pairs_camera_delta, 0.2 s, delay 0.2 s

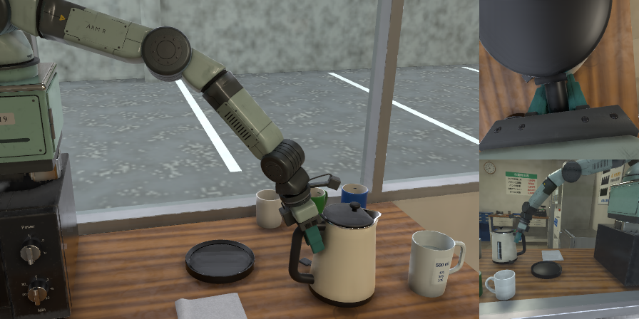R 171 190 1151, 36 84 41, 24 34 -91, 28. Camera 725, 1 -93 -36

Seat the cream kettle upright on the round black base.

position x=+2 y=-40 z=-15 rotation rx=+0.1 ry=+0.2 rz=-0.9 grip=-28
